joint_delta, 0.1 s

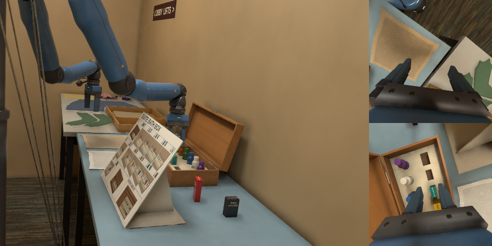R joints -9 27 62 -16 -100 -55, 556 -206 951, -15 -30 -94, -88 47 -1, 40. L joints 28 18 85 0 -102 -28, 490 431 981, 0 0 -100, 0 100 0, 94. Torso joints 845. Base. Camera -420 -1286 1344, 67 72 -20, 74 -66 11

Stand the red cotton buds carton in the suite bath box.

R537489530518481539500 L500500501500500500500 B500500500
